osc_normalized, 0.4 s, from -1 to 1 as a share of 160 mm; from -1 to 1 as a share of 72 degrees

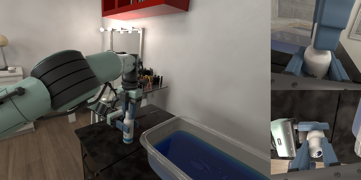R 473 -95 899, 0 0 -100, 26 -97 0, 28. L 475 -115 847, 11 -99 0, -99 -11 0, 48. Camera 152 -503 1196, 61 72 -33, 77 -64 5

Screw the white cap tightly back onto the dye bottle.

[0.000, 0.000, 0.000, 0.000, -0.003, -0.570, 0.51, 0.012, -0.002, 0.000, 0.002, 0.000, 0.043, 0.08]
